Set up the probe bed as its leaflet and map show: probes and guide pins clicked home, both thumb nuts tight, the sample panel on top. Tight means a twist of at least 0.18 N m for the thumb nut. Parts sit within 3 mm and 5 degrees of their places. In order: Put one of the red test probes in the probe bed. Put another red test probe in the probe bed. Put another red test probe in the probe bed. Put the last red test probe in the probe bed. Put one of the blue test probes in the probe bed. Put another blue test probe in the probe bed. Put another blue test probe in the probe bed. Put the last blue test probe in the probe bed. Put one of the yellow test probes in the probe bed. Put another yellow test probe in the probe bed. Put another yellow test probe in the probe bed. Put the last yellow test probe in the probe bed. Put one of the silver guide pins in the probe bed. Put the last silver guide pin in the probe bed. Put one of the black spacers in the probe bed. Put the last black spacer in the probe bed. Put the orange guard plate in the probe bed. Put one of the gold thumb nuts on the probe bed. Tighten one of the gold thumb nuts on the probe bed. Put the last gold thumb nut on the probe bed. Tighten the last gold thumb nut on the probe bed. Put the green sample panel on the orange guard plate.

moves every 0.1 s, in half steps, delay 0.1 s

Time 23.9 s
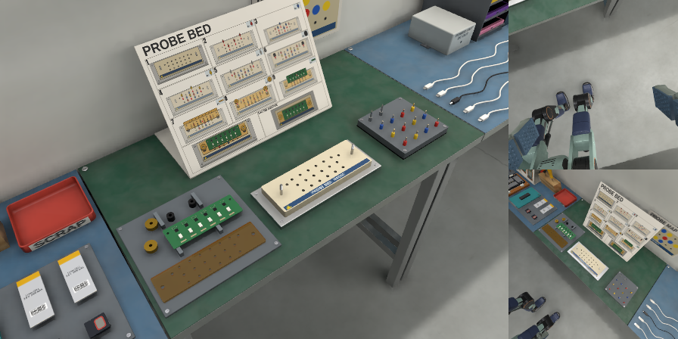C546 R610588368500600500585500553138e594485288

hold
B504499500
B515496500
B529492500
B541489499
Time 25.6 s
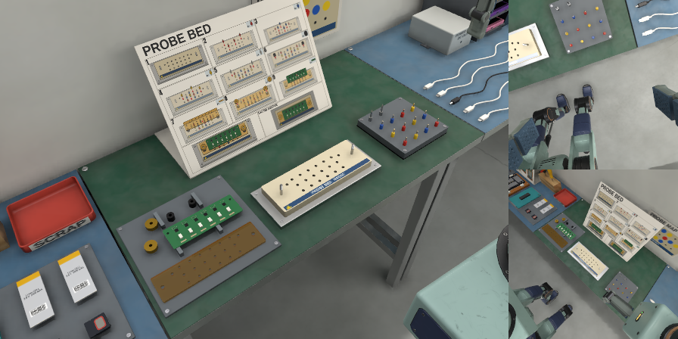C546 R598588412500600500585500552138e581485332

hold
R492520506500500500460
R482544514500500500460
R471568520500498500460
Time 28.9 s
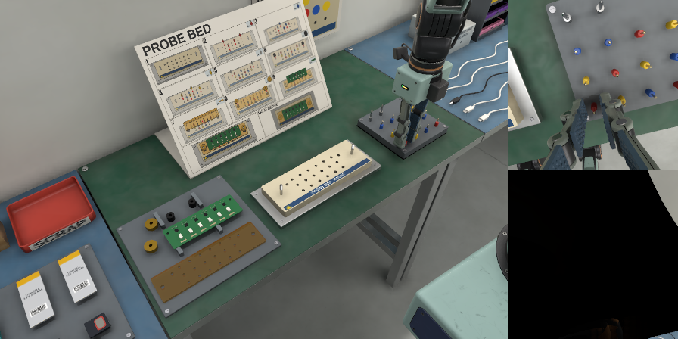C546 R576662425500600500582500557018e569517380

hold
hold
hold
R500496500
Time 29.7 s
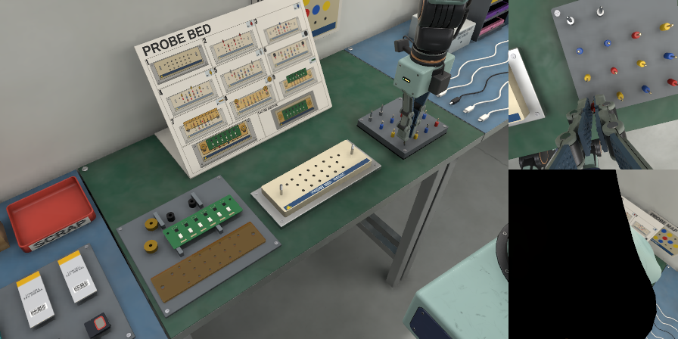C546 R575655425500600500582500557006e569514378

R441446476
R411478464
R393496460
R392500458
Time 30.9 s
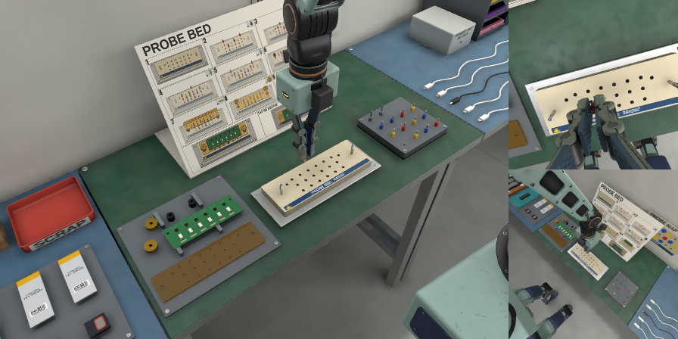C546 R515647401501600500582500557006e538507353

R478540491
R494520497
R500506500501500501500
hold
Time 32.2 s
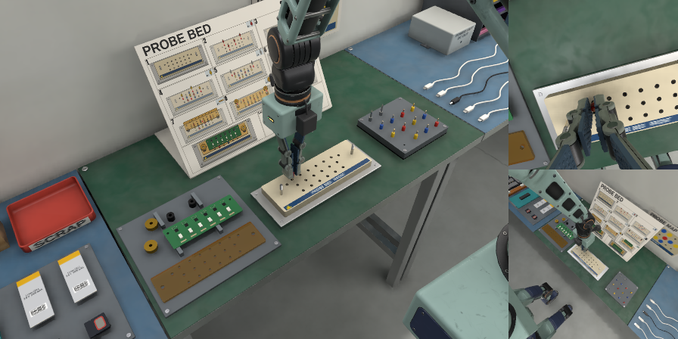C546 R510657398500600500582500557006e532513355

R501510501
R501518501
R500520500
R500518500
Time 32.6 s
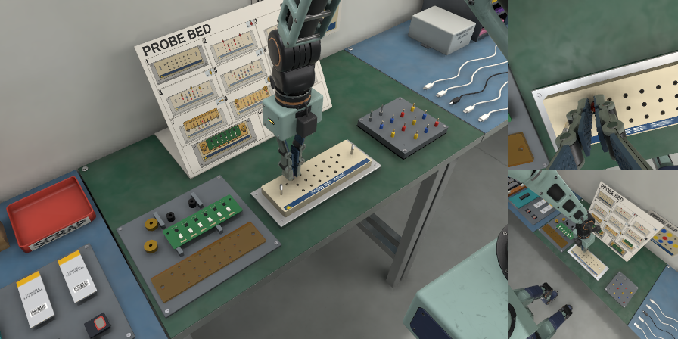C546 R510658398500600500582500557006e531514356

hold
hold
R501504501
R501500501500500500514
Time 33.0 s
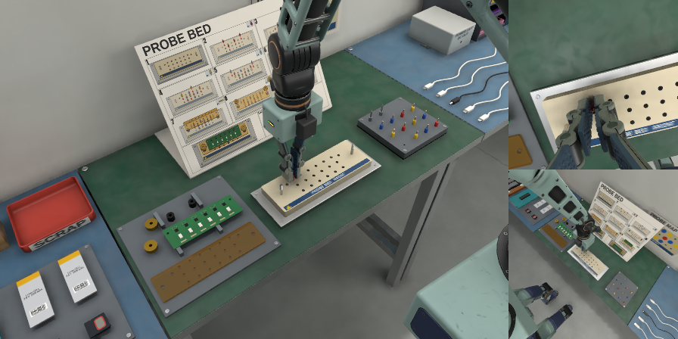C546 R510659398500600500582500557006e531515357

R501498501500500500505
hold
hold
R497498500
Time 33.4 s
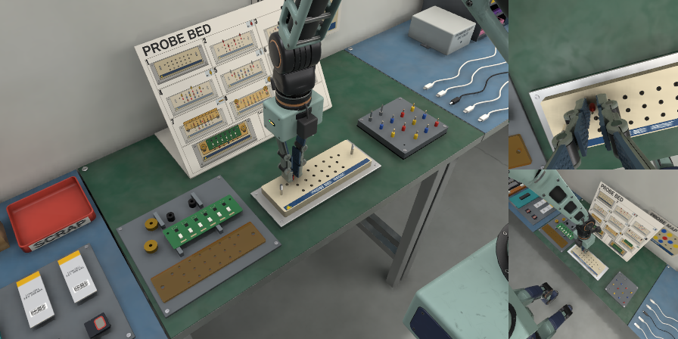C546 R511659398500600500582500557011e531515357

R499482499
R503466503
R523458513
R548460528
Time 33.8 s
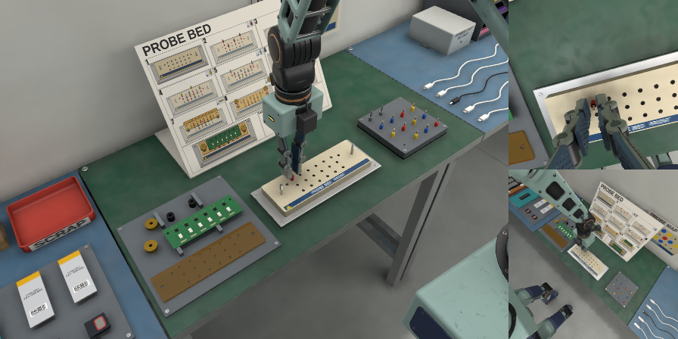C546 R511655399500600500582500557011e532512355

R571476541
R589492548500500500508
R593500552
R592502554
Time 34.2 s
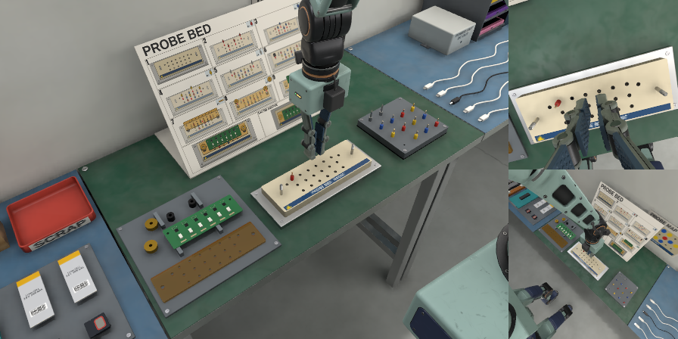C546 R525650407500600500582500557013e542508358

R592500554
R594500554e541508535
R593500552
R590500553
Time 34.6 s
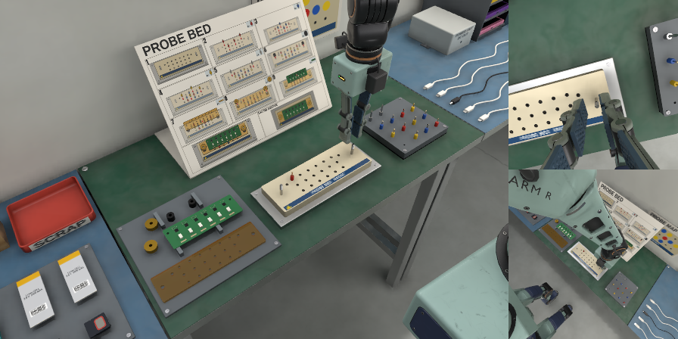C546 R545650419499600500582500558019e552509367

R593500552
R593502552
R586506548
R576512542
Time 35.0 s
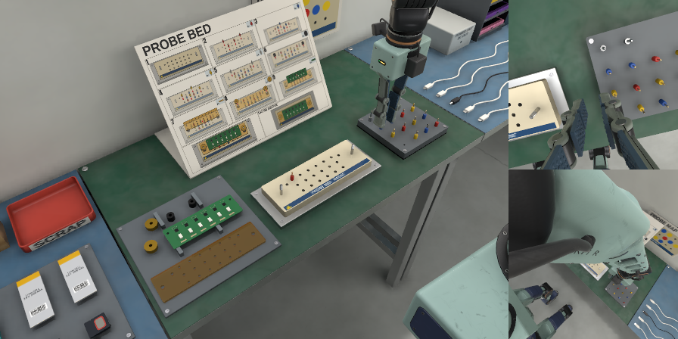C546 R566650431500600500582500558019e563512375

R551522530
R528532517
R510524507
hold
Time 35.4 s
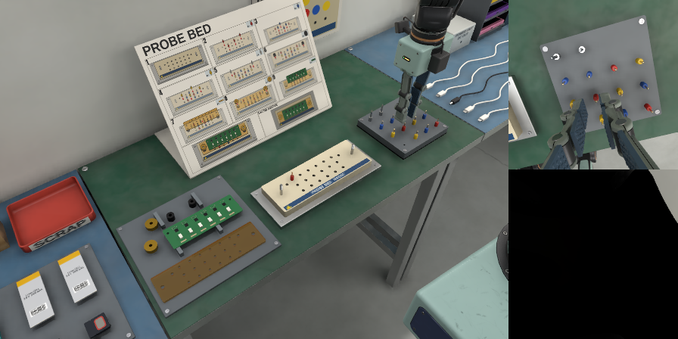C546 R578655438500600500582500557019e570518381

hold
hold
hold
R500514500
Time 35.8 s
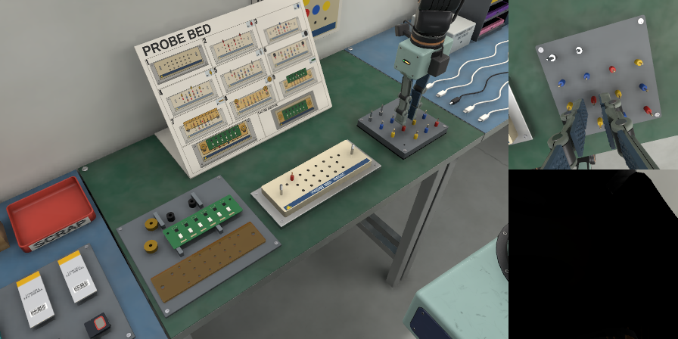C546 R578656438500600500582500557019e570518382

R500528500
R500530500
R500522500500502500500
R500514500
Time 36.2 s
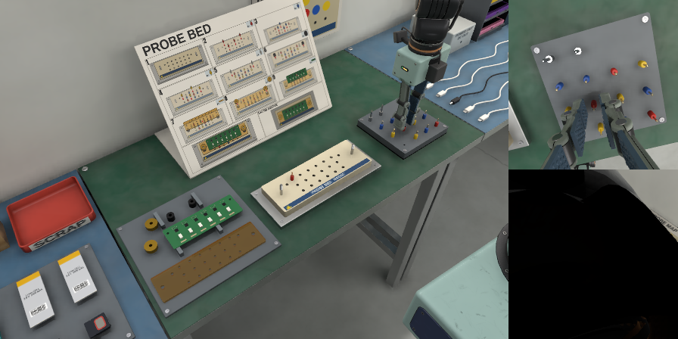C546 R578660438500600500582500557019e570521384

R500504500500500500500
R500500500
hold
R500500500500500500480
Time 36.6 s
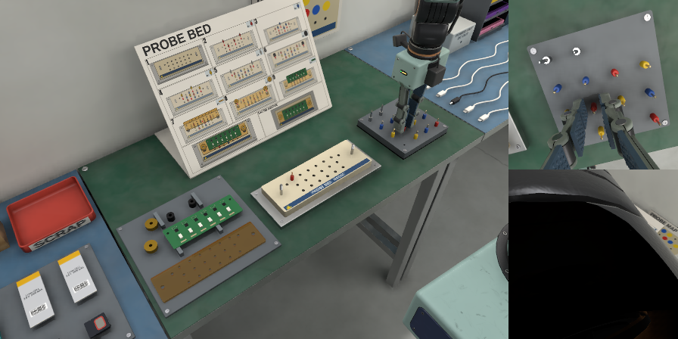C546 R578662438500600500582500557019e570522385

hold
hold
hold
hold
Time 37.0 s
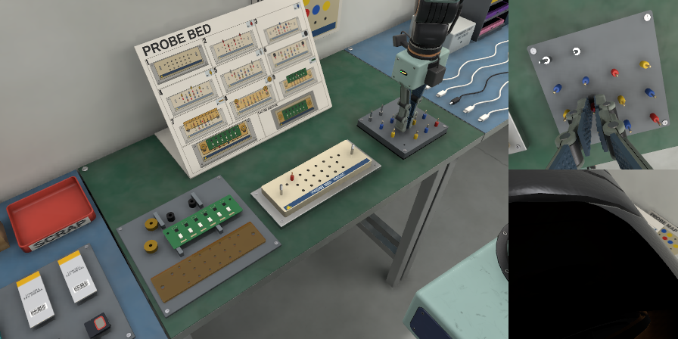C546 R578662438500600500582500557007e570522385

hold
R500496500
R500480500
R499460499
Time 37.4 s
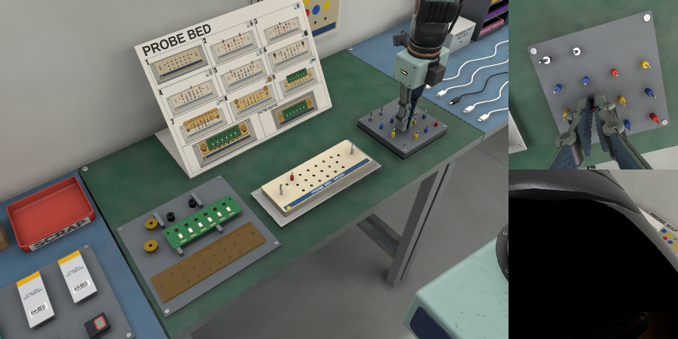C546 R578661438500600500582500557006e570522385

R491440495
R481428485
R456446468
R433474449
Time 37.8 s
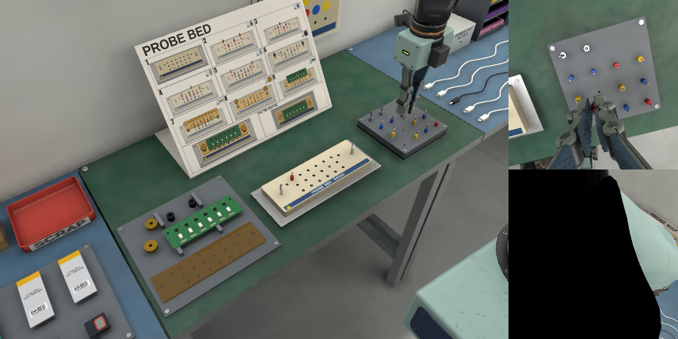C546 R575648436500600501582500557006e569514378

R419492440e451476458
R419498440
R419500440
R418500439
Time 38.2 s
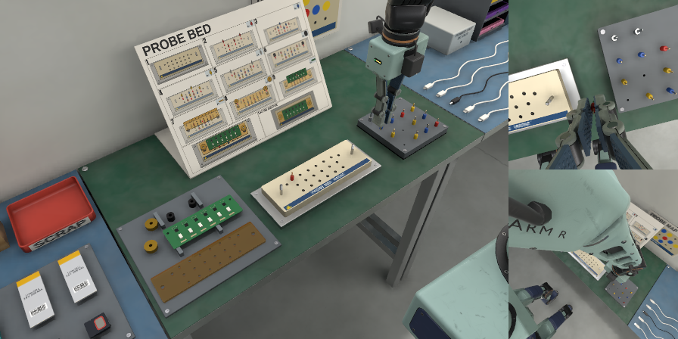C546 R558646422500600501582500557006e560507369

R419500440
R421500439
R418500439
R419500440
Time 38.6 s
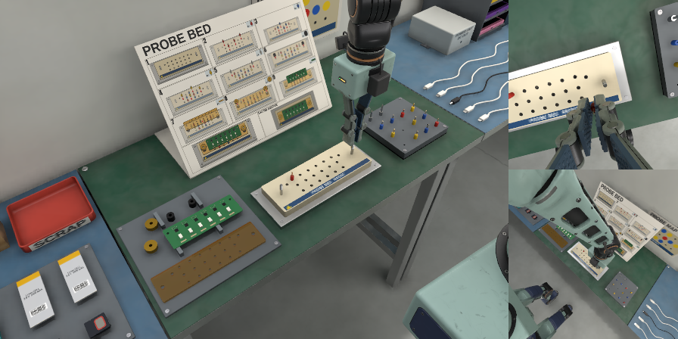C546 R542646410500600501582500557006e551504360

R421504441
R425510445
R443530456
R468544473
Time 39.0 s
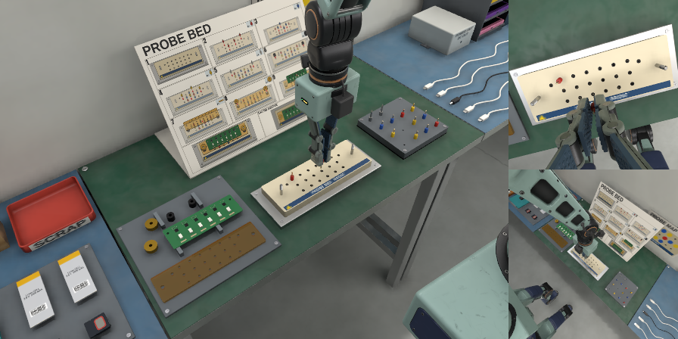C546 R523647396500600500582499557006e543504352

R484538488
R494518497
R500506500
hold
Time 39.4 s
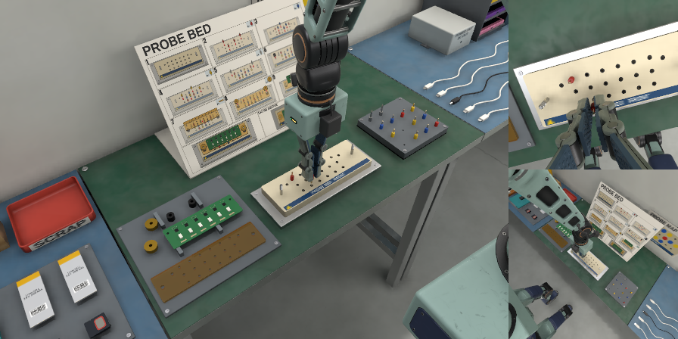C546 R520654394500600500582500557006e538508354

hold
hold
R500504500
R500508500
R500512500
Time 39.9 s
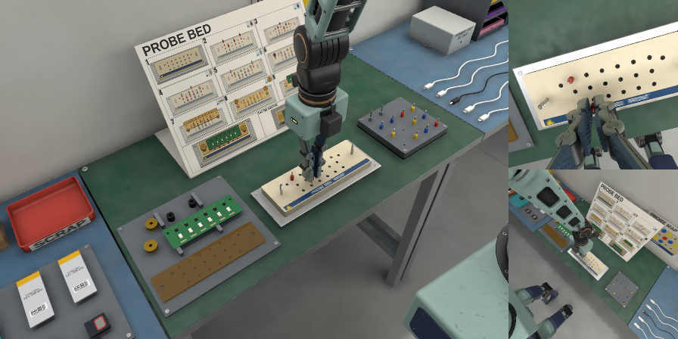C546 R520654394500600500582500557006e538508354

R500516500
R500520500
R500520500
R500518500
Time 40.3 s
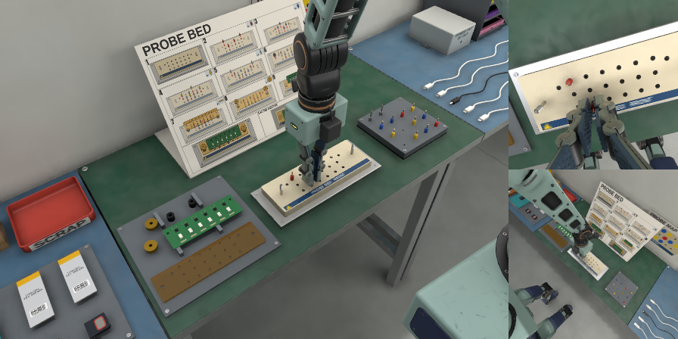C546 R520658394500600500582500557006e537510356

R500516500
R500512500
hold
hold
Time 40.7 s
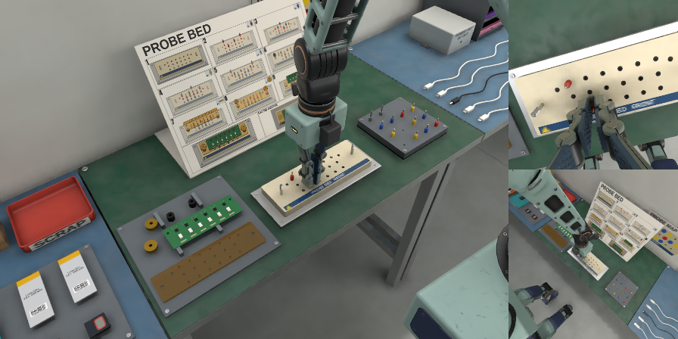C546 R520659394500600500582500557006e537511357

R500504500
R500500500500500500514
R500498500500500500505
hold
hold
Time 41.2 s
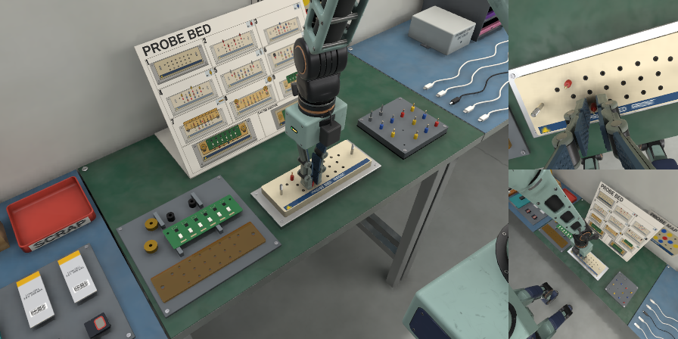C546 R520659394500600500582500557012e537511357

R500498500
R500482500
R504466504
R521458519e518476486
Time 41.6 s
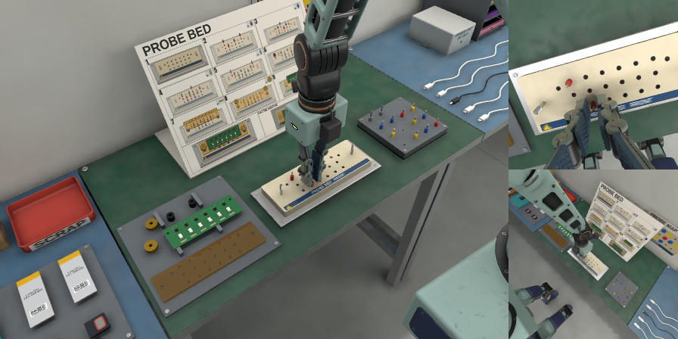C546 R520656394500600500582500557012e537510356

R543460539
R562476559
R575494572500500500508
R583500578
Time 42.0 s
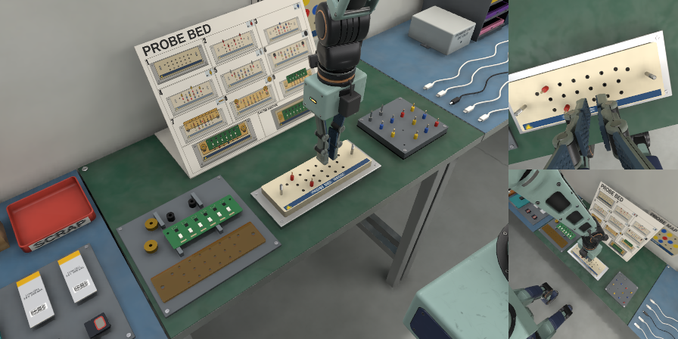C546 R531650404500600500582500557012e544506357

R584500577
R583500575
R583502575
R581500577
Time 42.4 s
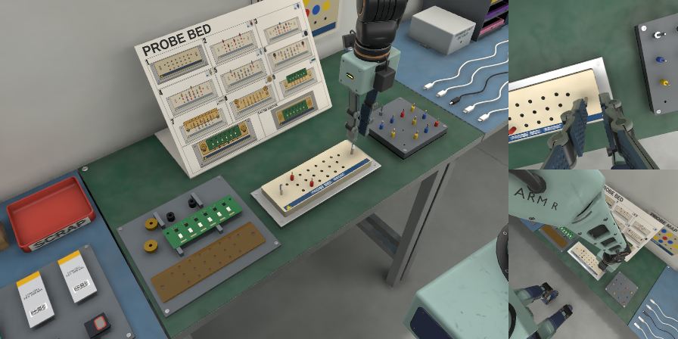C546 R549650421500600500582501557020e554509367

R580500576
R578500574e534530539
R580502573
R577504570
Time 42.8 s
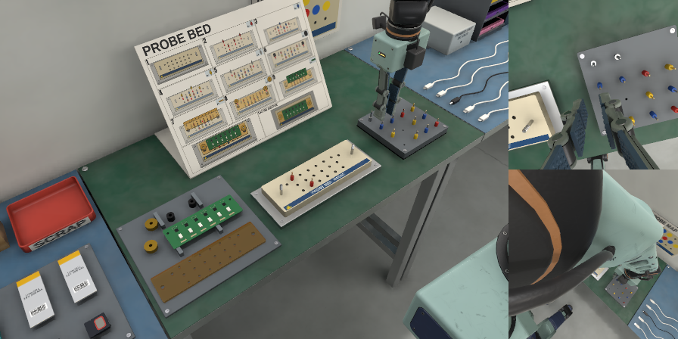C546 R567650438499600500582501557020e563515377

R571510565
R549524547
R525534526
R509524511501500499500
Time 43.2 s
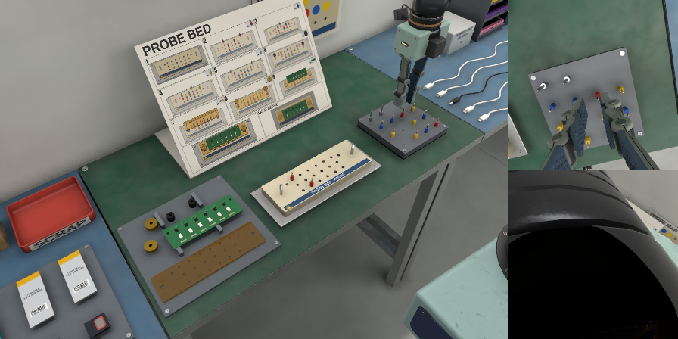C546 R580654450499600500582501557020e571523385

hold
hold
hold
R499514499
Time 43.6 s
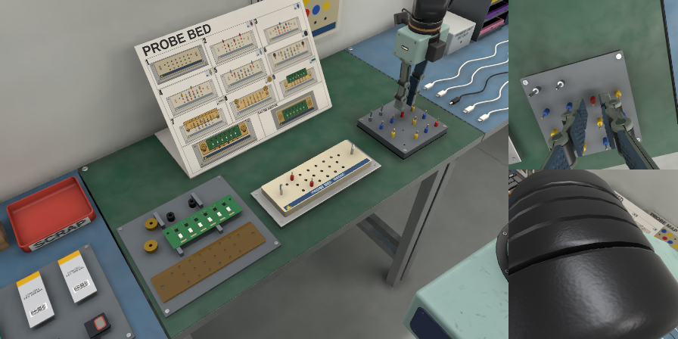C546 R580656451500600500582500557020e572526387

R499528499
R500530500
R499522501
R500514500
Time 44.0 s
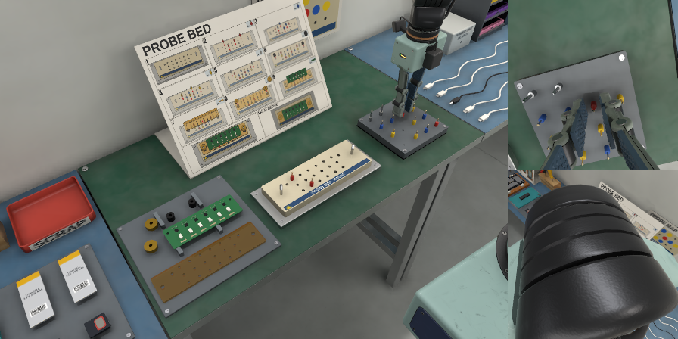C546 R580661451500600500582500557020e572528389

hold
hold
R500498500500500500480
hold
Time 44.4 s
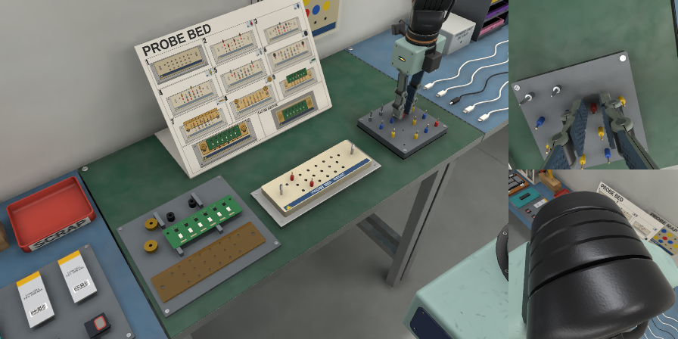C546 R580662451500600500582500557020e572529389

R500500500
hold
hold
hold
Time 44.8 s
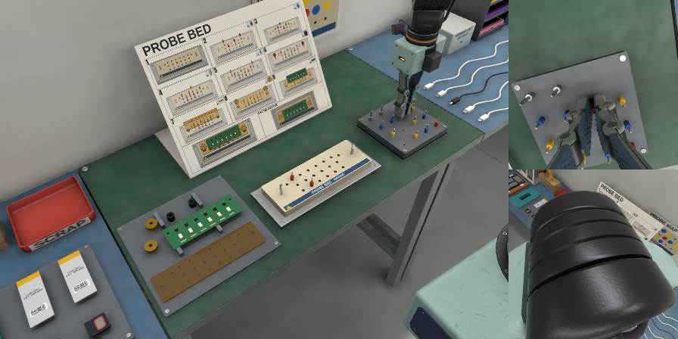C546 R580662451500600500582500557006e572529389

R500496500
R500480500
R499460499
R493440493
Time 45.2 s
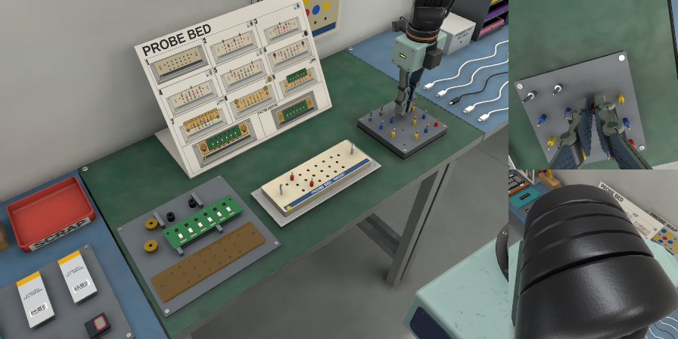C546 R580659451500600500582500557006e572528389

R482430484
R459446465
R437470448
R426490438
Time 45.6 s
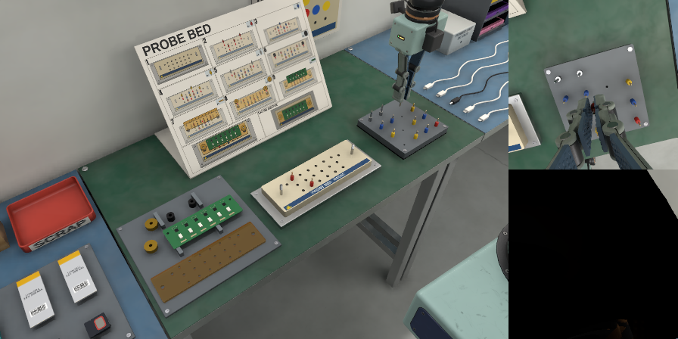C546 R574646445500600501582500557006e569518381

R426498435
R428500437
R426500438e459480462
R423500436e457482461
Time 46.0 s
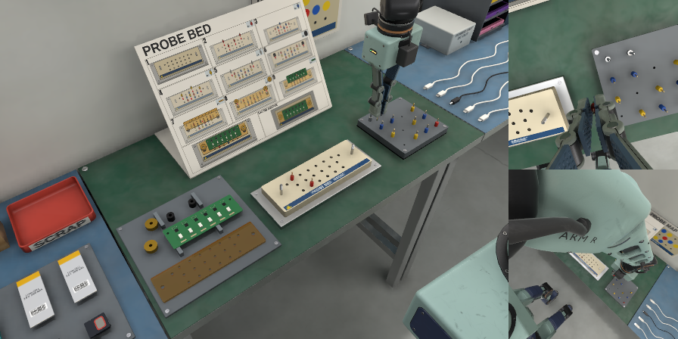C546 R557646430500600500582500557006e561511373

R425500437e461482462
R425500437e464484462
R426502435e464486462
R426504435
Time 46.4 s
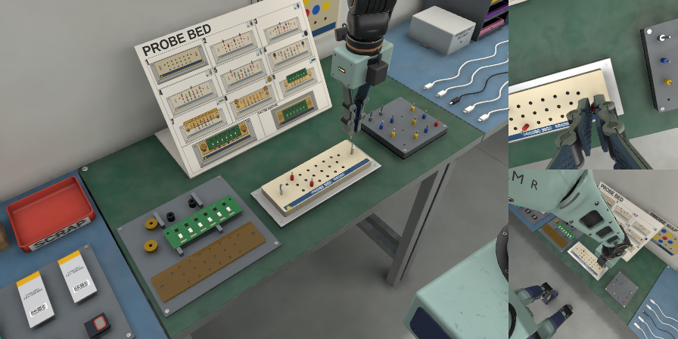C546 R541646416500600500582500557006e552507364

R429510441
R448530456
R469544475
R487536488
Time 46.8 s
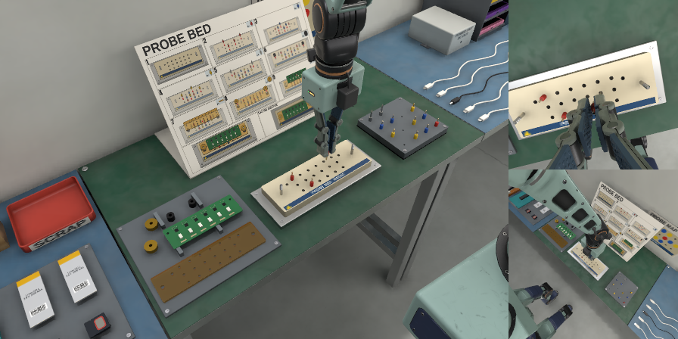C546 R528650405501600500582499557006e544507358

R497518497
R500506500
hold
hold
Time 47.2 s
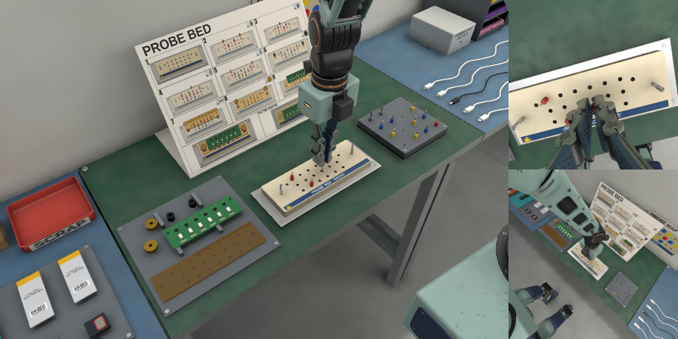C546 R527654404500600500582500557006e542510360

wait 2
R500504500
R499508501
R499514501
R500516500
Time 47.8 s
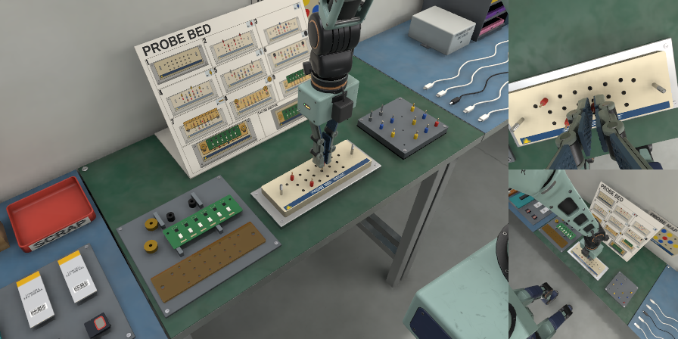C546 R526655404500600500582500557006e541510361

R500518500
R500520500
R500520500
R500518500
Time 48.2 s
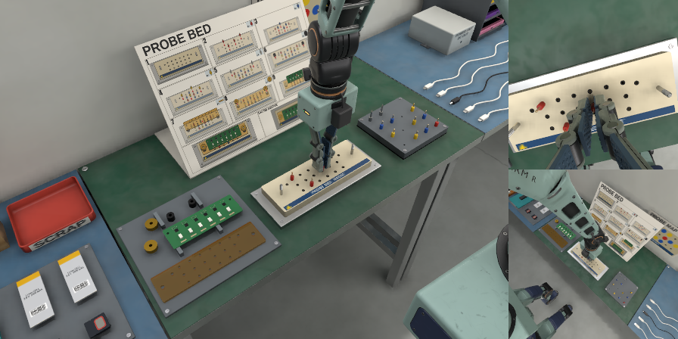C546 R526659404500600500582500557006e541512363

hold
hold
R500506500
R500500500500500500514
R500500500500500500505
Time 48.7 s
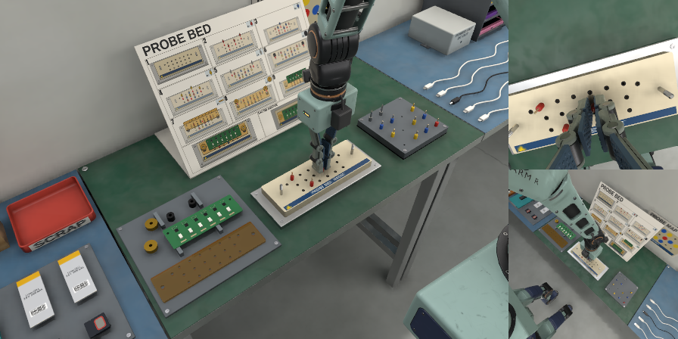C546 R526659404500600500582500557006e540513363

hold
hold
R500496500
R500482500
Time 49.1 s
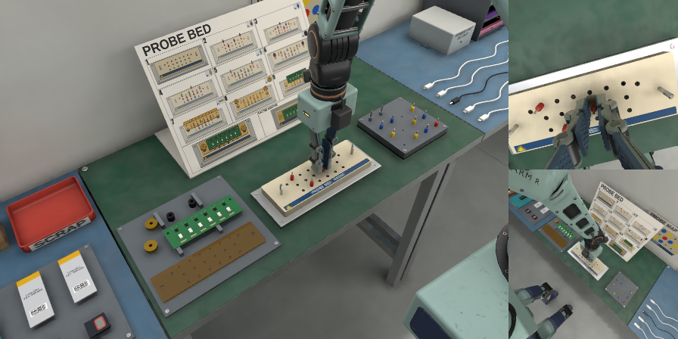C546 R526659404500600500582500557011e540513363

R503466503
R525458512
R552458526
R577476538
